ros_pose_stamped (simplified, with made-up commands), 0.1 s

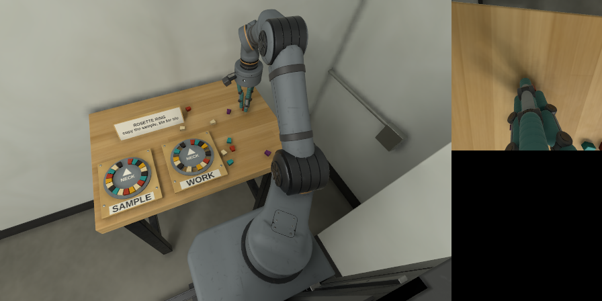R 604 -182 23, 0 0 -100, -68 -73 0, 17. Base. Head -22 56. Camera 6 143 682, 52 -21 -83, -37 -93 0
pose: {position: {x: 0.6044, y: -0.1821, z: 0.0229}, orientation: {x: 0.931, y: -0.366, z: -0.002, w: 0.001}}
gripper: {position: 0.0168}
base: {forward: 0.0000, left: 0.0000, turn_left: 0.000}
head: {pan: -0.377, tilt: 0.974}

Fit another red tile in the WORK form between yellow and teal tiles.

pose: {position: {x: 0.6043, y: -0.1821, z: 0.0279}, orientation: {x: 0.931, y: -0.366, z: -0.001, w: 0.001}}
gripper: {position: 0.0112}
head: {pan: -0.375, tilt: 0.971}
